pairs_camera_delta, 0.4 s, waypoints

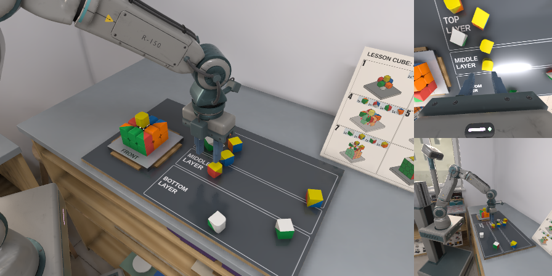R 3 35 704, 0 76 65, 81 38 -44, 39. Camera 1351, 1 -76 -65

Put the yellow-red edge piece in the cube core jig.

position x=+17 y=+15 z=+5 rotation rx=+0.2 ry=+9.1 rz=+7.5
